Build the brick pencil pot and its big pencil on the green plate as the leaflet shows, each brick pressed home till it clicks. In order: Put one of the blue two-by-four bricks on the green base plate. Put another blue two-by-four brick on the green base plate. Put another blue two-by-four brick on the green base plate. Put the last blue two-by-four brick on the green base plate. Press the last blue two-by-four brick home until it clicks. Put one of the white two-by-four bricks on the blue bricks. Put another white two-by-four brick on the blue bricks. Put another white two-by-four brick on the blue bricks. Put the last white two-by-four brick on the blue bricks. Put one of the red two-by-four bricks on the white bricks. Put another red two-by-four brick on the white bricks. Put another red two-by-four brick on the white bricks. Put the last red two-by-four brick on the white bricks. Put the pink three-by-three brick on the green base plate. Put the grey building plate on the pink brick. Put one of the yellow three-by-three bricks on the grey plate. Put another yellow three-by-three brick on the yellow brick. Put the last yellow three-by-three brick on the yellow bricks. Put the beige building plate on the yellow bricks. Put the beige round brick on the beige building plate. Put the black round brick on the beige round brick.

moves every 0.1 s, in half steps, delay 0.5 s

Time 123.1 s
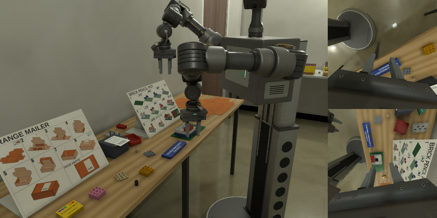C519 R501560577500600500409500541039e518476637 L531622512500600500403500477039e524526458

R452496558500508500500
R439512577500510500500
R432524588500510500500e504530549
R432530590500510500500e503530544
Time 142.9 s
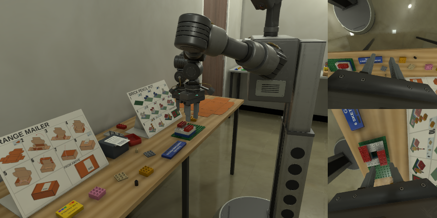C519 R524622599500600500416500554039e552528647 L529598500499600501427500432039e523505443

B500500489
L501500502 B500500478
L501500504 B500500466
R503500505 B500500455
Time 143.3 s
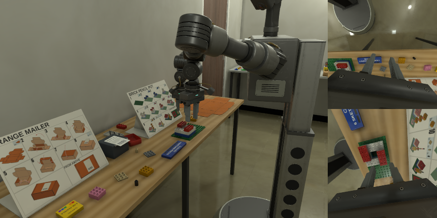C519 R524622599500600500416500554039e552528647 L529598500499600502427500432039e523505443

B500500446
L501498504 B500500438
B500500431
B500500426
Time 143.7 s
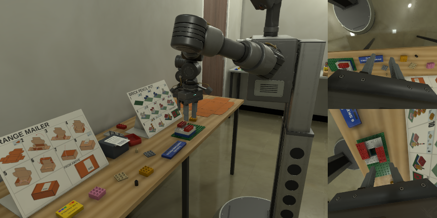C519 R528622605500600500419500559039e558528652 L526598506499600502423500436039e517505450

B500500423
L500500500 B500500422
R502500500 L500500500 B500500421
B500500423
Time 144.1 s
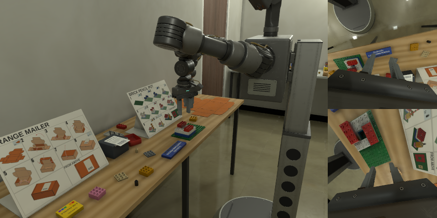C519 R541622624500600500431500572039e579528665 L521598528499600502413500451039e502505474

B500500427
B500500433
B500500440
B500500449
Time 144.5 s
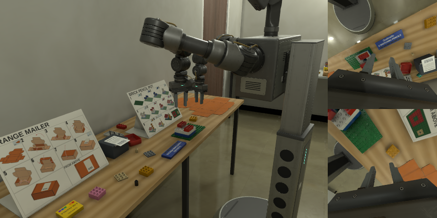C519 R562622645500600500450500587039e609528675 L520598555500600502404500473039e489505507

R499498498 L499500496 B500500459
B500500469
B500500481
R498500500
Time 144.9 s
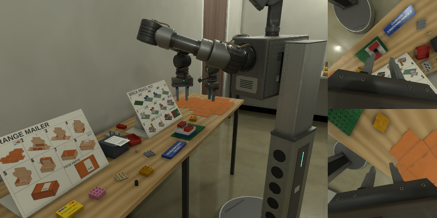C519 R587623659500600500470500596039e636528678 L526598581500600502400500495039e485505539

R496500499 L499500498 B507500499
B519500501
B532500501
B544500501
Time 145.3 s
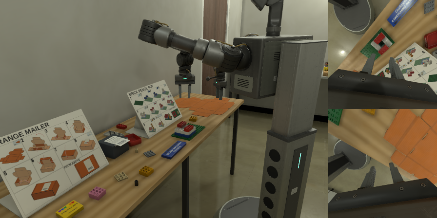C519 R596622663500600500478500598039e649528678 L529598590500600502400500503039e485505553

B553500500
B559500500
B562500500
B562500500
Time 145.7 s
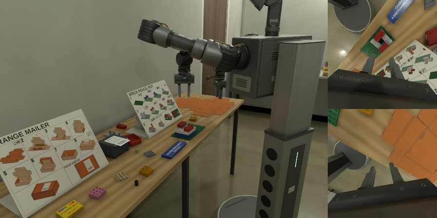C519 R592622668500600501478499598039e645528684 L526597595500600503400500503039e481505560

B559500500
B553500500
B543500500
B532500500
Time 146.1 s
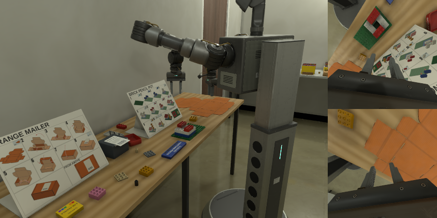C519 R579622694500600500478500598039e634528706 L512598621500600502400500503039e470505582

B520500500
hold
hold
L503474495500494500500 B500500500
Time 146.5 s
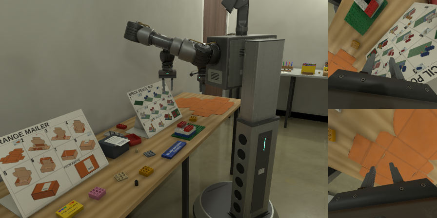C519 R568623714500600500478500598039e623528726 L502598641500600502400500503039e459505602

L500450498500488500500
L494426507500482500500
L485418509500478500500e521430458
L456432518500476500500e516448454
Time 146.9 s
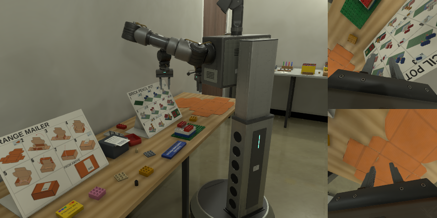C519 R567622716500600500478500598039e621528731 L501597642500600502400500503039e457505606

L425464527500476500500e500486461
L403500531500474500500
L395524533500474500500
L394540527500474502500
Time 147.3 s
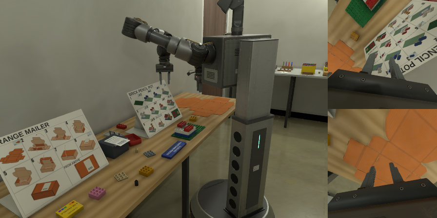C519 R567623716500600500478500598039e620528731 L499585644500600502400500492039e459496600

L397548517500474502500
L404552505500474502500
L406558495501474502500
L407564485501472502500
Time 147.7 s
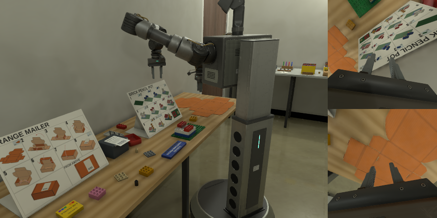C519 R567622716500600500478500598039e620528731 L479583650500600502404501472039e457497594

L409568475500472502500
L416568464500474502500
L422570458501474502500
L428572449501474502500
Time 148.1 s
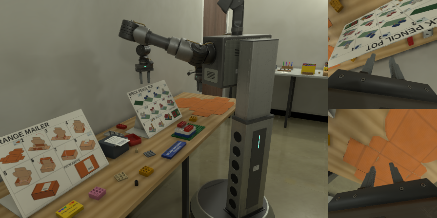C519 R567622716500600500478500598039e620528731 L462592651500600502410501457039e454506592

L434572444500474502500
L438574443500474500500e492554465
L442576444500474500500e493560461
L446582443500474502500e495560464
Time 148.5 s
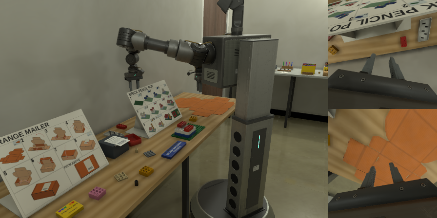C519 R567622716500600500478500598039e620528731 L445605645499600501419500441039e451516587

L453584449501474502500
L465588460500476502500
L476586473500478500500e500548506
L489572487500482500500
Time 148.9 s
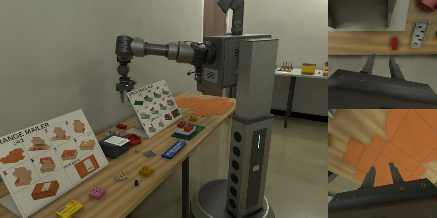C519 R567622716500600500478500598039e620528731 L431623632499600501433500425039e449527580

L497554495501486502500
L500528502501492502500
L502510500
hold
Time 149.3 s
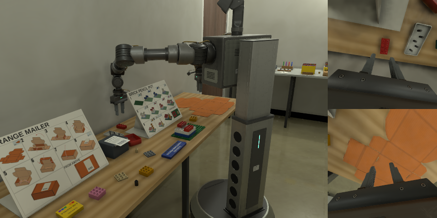C519 R567622716500600500478500598039e620528731 L424638625499600501445500416039e449537578

hold
hold
L500520502
L500538502
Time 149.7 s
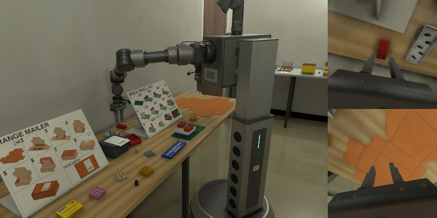C519 R567622716500600500478500598039e620528731 L423646625498600501451500413039e449541580

L500548502
L500542502
L500526500
hold
L500500500
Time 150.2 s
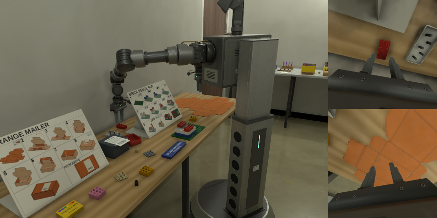C519 R567622716500600500478500598039e620528731 L424648625498600501451500413039e449543581

hold
hold
R500476500 L500500500500500500461
R500446500e503444495 L500496500
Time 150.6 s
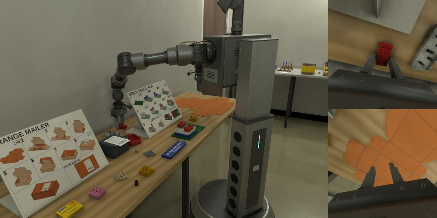C519 R567622716500600500478500598039e620528731 L423655625498600501451500413039e449546584

R500416500500502500500e505416489 L502476499
R500398498 L502452499500504500500
R500386498500502500500e517406484 L500432500500514500500e497460479
R502384500500502500500e518400476 L500424500500526500500
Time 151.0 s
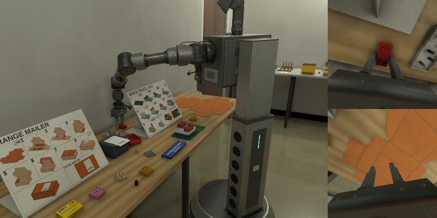C519 R567622716500600500478500598039e621527731 L423655625498600501451500413039e449546584

R506382501500504500500e521404472 L501420502500534500500
R511382497e527404468 L500420500500538500500
R530388487e543404468 L500418500500540500500
R549398477500502500500e558416473 L500420498498540500500
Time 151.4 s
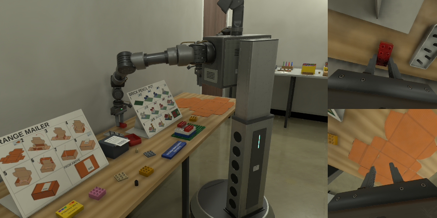C519 R567605716500600500479500598039e623510728 L423649625498600501449500414030e449542580

R560408474e567434480 L502420499498540500500
R562418474498502500500e568438476 L504420501498540500500
R555440479e557444471 L509422504500540500500
R539462483e543460478 L515426508500540500500
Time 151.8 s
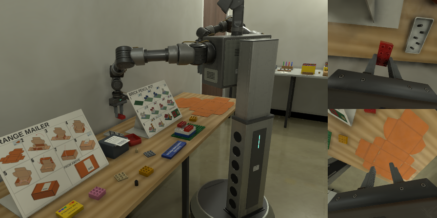C519 R569578715500600501481499598039e629490722 L423631625498600502428500431030e449534575

R521484489 L530432512500540500500
L545440518498540500500e504468501
L556448522498540500500e504466501
R501500502500502500500 L560450523499540498500e503470503
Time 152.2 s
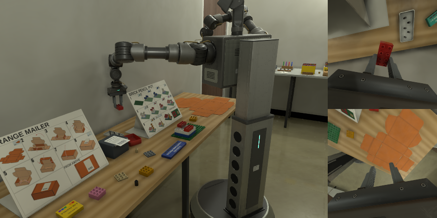C519 R581562710499600500482499598039e642477717 L424615625499600502411500454030e449528572

L563454522500538498500e504472509
L564456522500538500500e504468507
L565458521500540500500e505466512
L566460523500540498500e506466518
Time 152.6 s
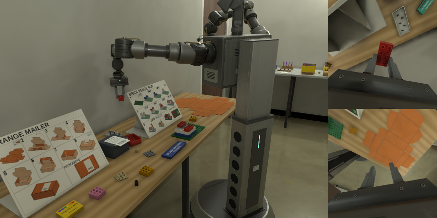C519 R584560708500600500482500598039e645475716 L431603628499600502403499477030e450522571

L568462525499540498500e507460520
L568462525500540500500e511452523
R500500500 L568462525500540500500e512452526
L568464523500540498500e512460528
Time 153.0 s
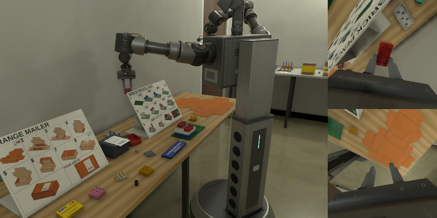C519 R584560708500600500483500599039e645475716 L443594632499600502400499505030e451516572

R500500500 L568468523500538498500e513460532
L570470526500540498500e518450535
L572472526500540500500e519450538
L572474524500540500500e519458538
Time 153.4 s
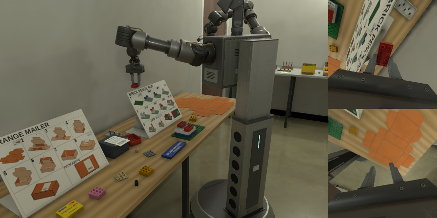C519 R584560708500600500483500599039e645475716 L459585638500600502407499536030e453507577

L570480524500538498500
L564488522500534498500
L549504517498528500500
L530514512500520500500
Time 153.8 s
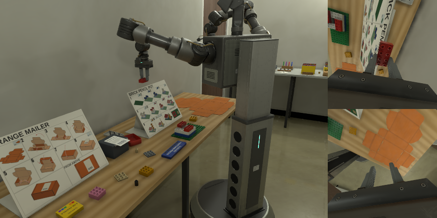C519 R584560708500600500483500599039e645475716 L473579643501600502420499560030e456497584

L515514506500512498500
hold
L500500500
hold
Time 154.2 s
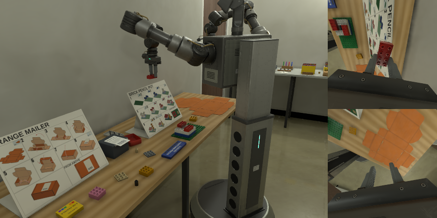C519 R584560708500600500483500599039e645475716 L485577647501600502435500576030e459492592

hold
B496500504
B485500514
B470499529
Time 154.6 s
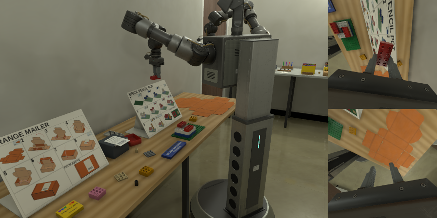C519 R584560709500600500483500599039e645475716 L487579648502600501441500581030e459493594

R501494488 L503496486 B456498543
B447498552
B444497553
L503496497 B445497553
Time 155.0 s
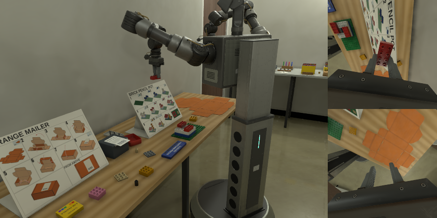C519 R583560707500600500482500598039e645475714 L487579645502600501440501580030e461493590

L500500506 B452498545
B463499534
B478499520
L496502507 B493500510
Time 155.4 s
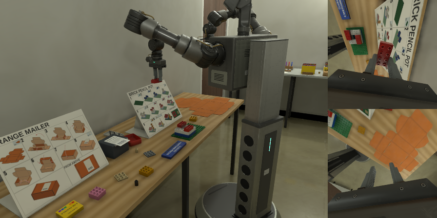C519 R579559682500600500467500595039e638475700 L494579606502600502429500570030e474493550

R496504507 L495504511 B503500511
L495504511 B508500524
L497502503 B511500540
R497498495 B513500553
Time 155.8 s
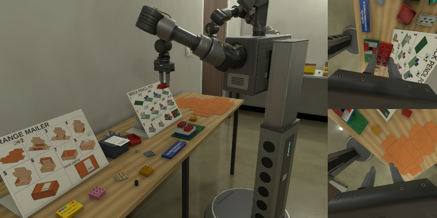C519 R579559664499600501457499591039e635475688 L503578580501600502422499562030e489493521

L499500489 B515501563
B517501570
L498500500 B519501573
R500502502500498500500 B520501574
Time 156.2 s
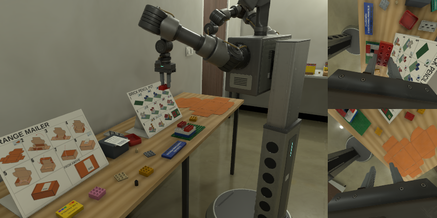C519 R573560665500600500453500588039e626475690 L500579577501600501419500559030e490493514

B519501571
B517501566
B515501558
B512501547
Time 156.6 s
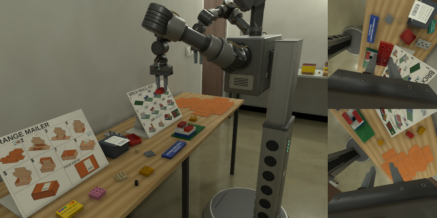C519 R550560655500600500437500578039e595475691 L495579554501600502409500542030e498493491

B508500533
R502500507 B505500518
R504500507500502500500 L503498505
L503498505
